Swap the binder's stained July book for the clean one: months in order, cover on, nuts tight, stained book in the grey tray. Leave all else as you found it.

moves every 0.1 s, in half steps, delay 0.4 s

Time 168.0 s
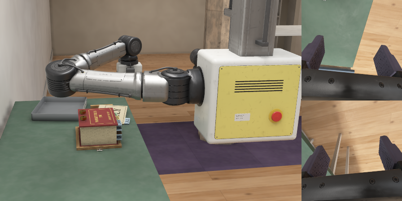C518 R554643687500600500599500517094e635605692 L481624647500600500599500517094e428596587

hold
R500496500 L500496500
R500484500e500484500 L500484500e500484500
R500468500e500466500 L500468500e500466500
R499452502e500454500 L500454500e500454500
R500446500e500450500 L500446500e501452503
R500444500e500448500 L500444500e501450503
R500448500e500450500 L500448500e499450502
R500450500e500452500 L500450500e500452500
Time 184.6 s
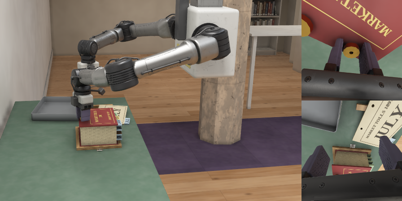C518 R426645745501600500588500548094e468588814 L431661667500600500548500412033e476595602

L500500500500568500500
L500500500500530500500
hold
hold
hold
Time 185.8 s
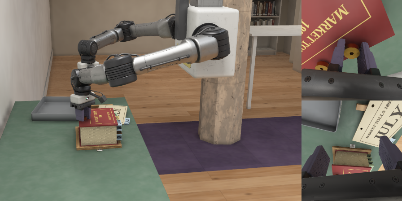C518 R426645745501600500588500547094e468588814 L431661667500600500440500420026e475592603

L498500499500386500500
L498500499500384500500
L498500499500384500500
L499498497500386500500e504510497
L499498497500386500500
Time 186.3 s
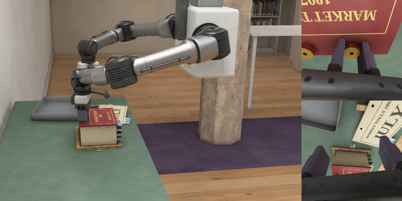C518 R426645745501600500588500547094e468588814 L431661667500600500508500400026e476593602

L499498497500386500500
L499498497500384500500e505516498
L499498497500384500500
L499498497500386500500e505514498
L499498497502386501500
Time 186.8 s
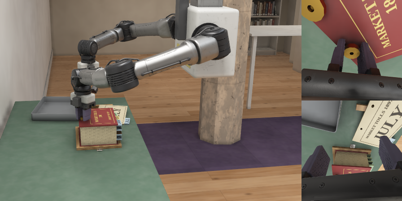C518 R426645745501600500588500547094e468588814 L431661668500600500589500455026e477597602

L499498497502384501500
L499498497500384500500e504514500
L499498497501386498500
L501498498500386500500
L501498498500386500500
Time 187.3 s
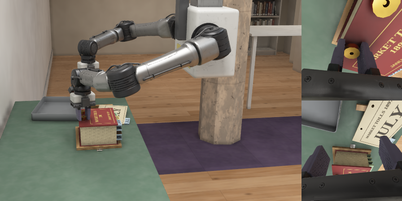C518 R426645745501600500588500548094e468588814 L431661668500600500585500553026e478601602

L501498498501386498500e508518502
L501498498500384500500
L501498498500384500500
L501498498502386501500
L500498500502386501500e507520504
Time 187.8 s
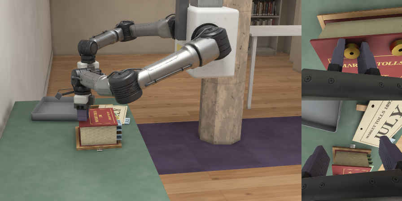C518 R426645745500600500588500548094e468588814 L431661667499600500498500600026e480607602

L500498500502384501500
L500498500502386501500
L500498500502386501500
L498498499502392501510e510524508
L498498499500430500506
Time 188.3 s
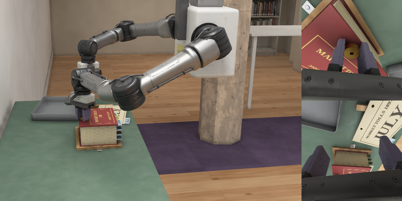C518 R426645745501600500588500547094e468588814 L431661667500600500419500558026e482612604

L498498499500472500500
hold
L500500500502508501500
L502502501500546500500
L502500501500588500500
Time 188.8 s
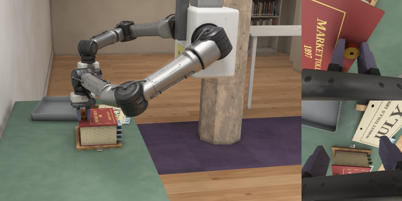C518 R427645745501600500588500548094e468588814 L431661667500600500407500462026e484618606

L500500500500610500500e488470489
L500500500500614500500
L500500500500616500500
L500500500500616500500
L500500500500614500500e490472494
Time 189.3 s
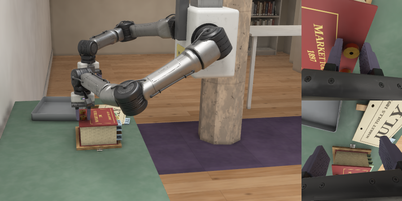C518 R426645745501600500588500547094e468588814 L431661667500600500400500490032e484617605

L500498500500614500500
L498500499500614500500
L500500500500616500500
L502500501500614500500e489474499
L500498500499614502500
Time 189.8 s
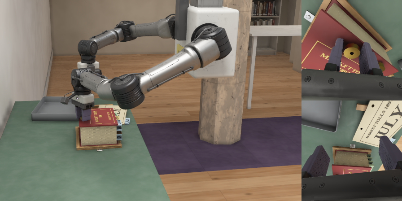C518 R426645745501600500588500547094e468588814 L431661667500600500440500580032e481610603

L498500499499616502500
L500500500500616500500
L502500501500614500500
L500498500500614500500e494480499
L500500500497614501500
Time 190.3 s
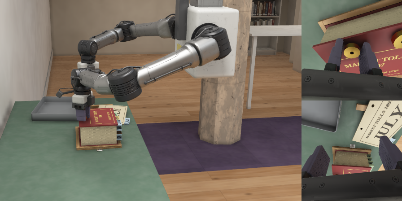C518 R426645745501600500588500547094e468588814 L431661667500600500538500593032e479603602

L500500500500614500500
L500500500500614500500e496484500
L498500499500614500500
L500500500500616500500
L500500500500616500500e495482502
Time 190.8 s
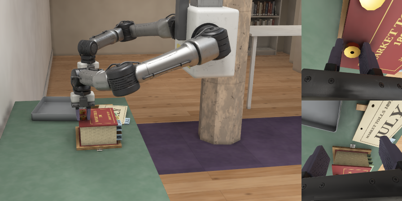C518 R426645745500600500588500548094e468588814 L431661667499600500599501515032e478599602

L500500500499616502500
L500500500499614502500
L500500500500614500500
L500500500500614500500e494482503
L500500500500612500500
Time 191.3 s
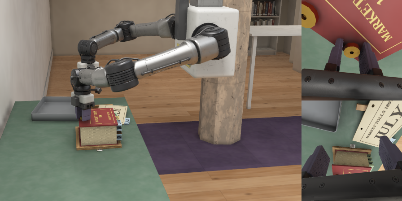C518 R426645745500600500588500547094e468588814 L431661667500600500572500430032e476595602

L500498500500604500467
L500500500500568500500
L500500500500530500500
hold
hold
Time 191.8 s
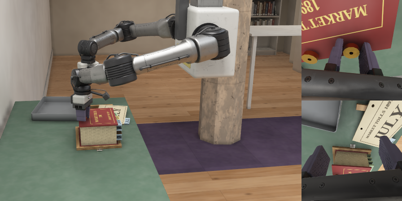C518 R426645745501600500588500548094e468588814 L431661667500600500468500405032e475591603

hold
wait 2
L499500497500454500500
L499500497500408500500
L501500498500388500500e504510497
L501500498500386500500
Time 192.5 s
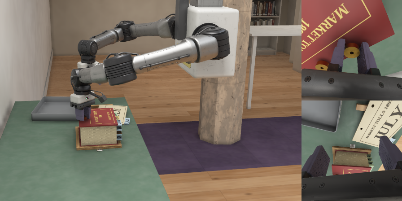C518 R426645745501600500588500547094e468588814 L431661667500600500440500420027e475591603

L500500500500386500500
L500500500500386500500e503510499
L500500500500386500500
L501500498500384500500
L501500498500384500500
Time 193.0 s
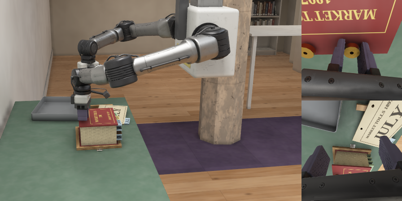C518 R426644745500600500588500547094e468588814 L431661667499600500508500400027e476593602

L500500500500386500500e503510499
L500500500502386501500
L498500499502384501500
L498500499502384501500
L498500499500386500500e504512500
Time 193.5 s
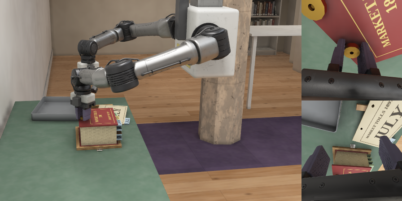C518 R426645745501600500588500548094e468588814 L431661667500600500590500456027e477597602

L498500499500386500500
L498500499502386501500
L498500499502384501500
L498498499500384500500
L498498499500386500500e506516501
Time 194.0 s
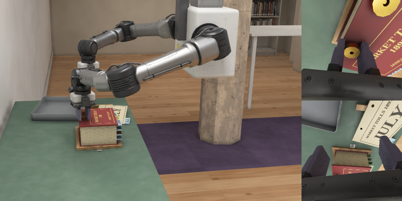C518 R426645745501600500588500548094e468588814 L431661667500600500584500554027e478601602

L498498499502386501500
L498498499502384501500
L498498499502384501500e510524503
L498498499502386501500
L498498499502386501500e510520503
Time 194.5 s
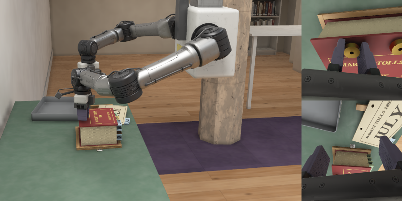C518 R426645745501600500588500547094e468588814 L431661667500600500498500600027e480606602

L498498499502386501500
L499498497502386501500
L499498497502384501500e510526506
L499498497500392500510
L499498497500430500506
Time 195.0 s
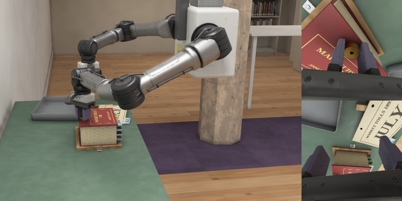C518 R426645745501600500588500547094e468588814 L431661667500600500413500550027e482612604

hold
hold
L500500500
L501502503500500500500
L501502503500508500500
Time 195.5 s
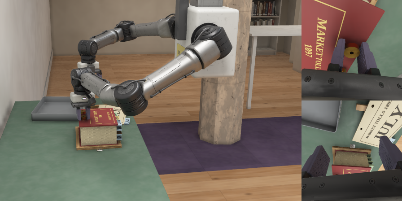C518 R426645745501600500588500548094e468588814 L431661667500600500407500462027e484618606

L500500500500546500500
L500500500500588500500e490476490
L500500500500610500500
L500500500500614500500
L500500500500614500500e489470491
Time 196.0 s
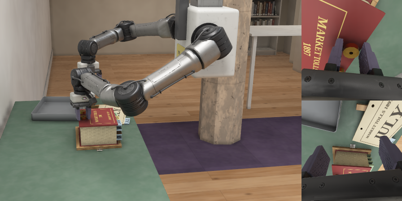C518 R426645745501600500588500548094e468588814 L431661667500600500408500462033e485618606

L500500500500614500500
L498498499500616500500
L500500500500616500500
L502500501500614500500
L502500501500614500500e491474495
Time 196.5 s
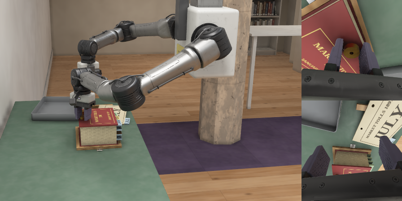C518 R426645745500600500588500548094e468588814 L431661667500600500408500540033e482611603

L500500500500614500500
L498500499499616502500
L500500500500614500500
L500500500500614500500e494478499
L500500500500614500500
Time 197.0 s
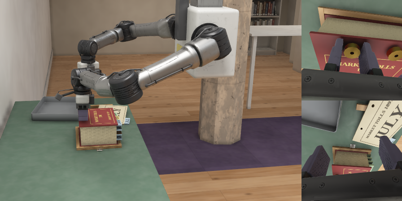C518 R426645745501600500588500547094e468588814 L431661667500600500498500600033e480605602

L500498500499616502500
L502500501500616500500
L500500500500614500500
L498500499500614500500e492480502
L500500500499614502500
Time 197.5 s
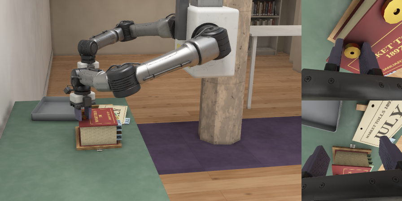C518 R426644745500600500588500547094e468588814 L431661667500600500584500554033e478600602

L500500500499614502500
L500500500500614500500
L500500500498616499500e495486504
L500500500500616500500
L500500500500614500500
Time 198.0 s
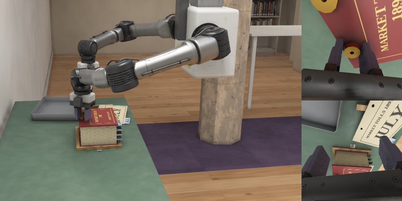C518 R426645745501600500588500548094e468588814 L431661667499600500590501455033e477596602

L500502500500614500500e494484503
L500500500500612500500
L500500500500604500467
L500500500500568500500
L500500500500530500500
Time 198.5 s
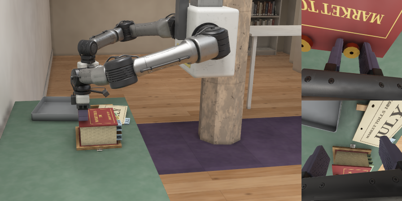C518 R426645745500600500588500547094e468588814 L431661667500600500508500400033e476593602

L500500500
hold
hold
hold
hold
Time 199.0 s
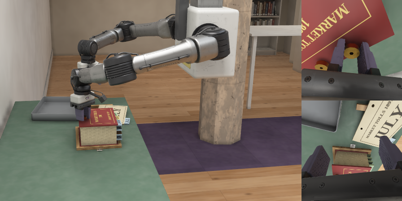C518 R426645745500600500588500548094e468588814 L431661667500600500441500420026e475591603

L498500499500454500500
L498500499500408500500
L498500499500388500500e504506497
L498500499500386500500
L498500499500386500500
L500500500500386500500
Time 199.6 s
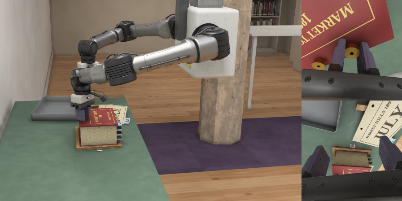C518 R426645745501600500588500547094e468588814 L431661667500600500459500409025e475591603

L500500500500384500500e504510497
L500500500500384500500
L498498499500386500500
L498498499500386500500
L498498499500386500500e503510499
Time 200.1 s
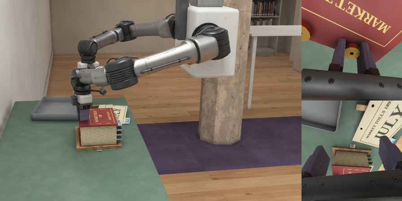C518 R426645745501600500588500548094e468588814 L431661667500600500556500417025e476594602

L498498499500384500500
L498498499500384500500
L498498499502384501500
L498498499502386501500e505514498
L498498499500386500500
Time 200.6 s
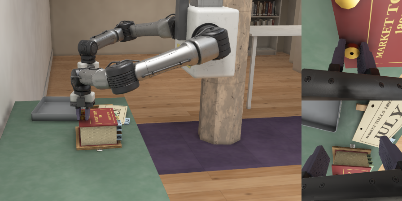C518 R426645745501600500588500548094e468588814 L431661667500600500600500505025e477598602

L498498499500386500500
L498498499500386500500
L498498499500386500500e506518501
L498498499502384501500
L498498499502384501500
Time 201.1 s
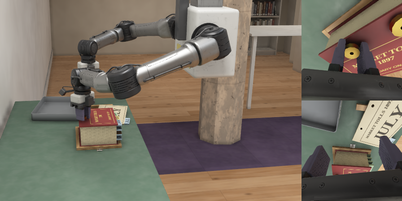C518 R426645745501600500588500547094e468588814 L431661667500600500556500583025e478602602

L498498499500384500500e508518502
L498498499500386500500
L498498499502386501500
L498498499502384501500
L498498499500384500500e510524506
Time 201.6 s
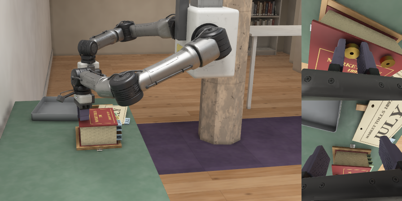C518 R426645745501600500588500548094e468588814 L431661667500600500449500586025e480608603

L498498499500386500500
L498498499502394501510
L498498499502430501508
L499498497500472500500
hold
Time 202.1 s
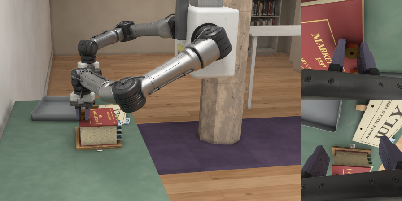C518 R426645745501600500588500547094e468588814 L431661667500600500400500500025e483614604

hold
L500500500
L501502503500508500500e497492498
L501502503500546500500e492482493
L500500500500588500500
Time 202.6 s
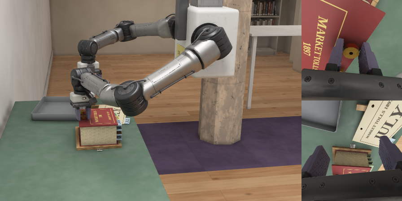C518 R426645745500600500588500548094e468588814 L431660667500600500408500460033e484618606

L501498498500610500500
L500500500500614500500
L500500500500616500500e489470491
L500500500500614500500
L500498500500614500500
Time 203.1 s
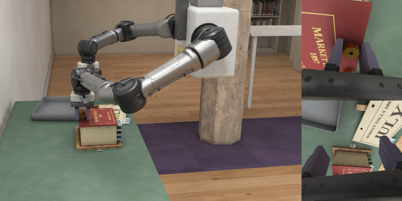C518 R426645745501600500588500548094e468588814 L431660667500600500400500500033e483615604

L500500500500614500500
L500500500500616500500e491474495
L500500500500616500500
L500498500500614500500
L500500500500614500500
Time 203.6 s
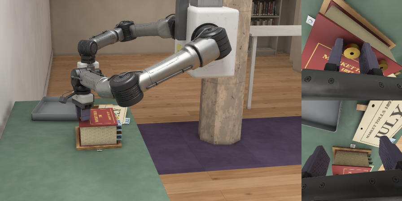C518 R426645745500600500588500548094e468588814 L431660667500600500449500586033e481608603

L500500500500614500500e491476500
L500500500500614500500
L500500500500614500500
L502500501500616500500
L500500500500616500500
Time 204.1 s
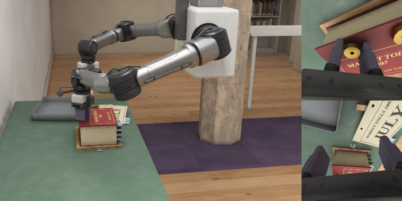C518 R426645745501600500588500547094e468588814 L431660667500600500547500588033e479603602

L500500500499614502500e493478501
L500500500499614502500
L500498500500614500500
L500500500500614500500
L500500500500614500500
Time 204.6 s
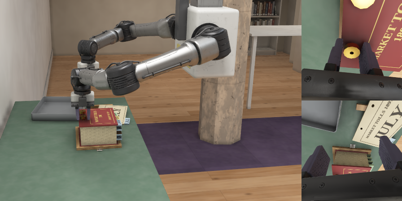C518 R426645745501600500588500548094e468588814 L431661667500600500600500505033e477599602

L500500500500616500500e495482502
L500500500500616500500
L498500499500614500500
L500500500500614500500
L500500500499612502500e496486503
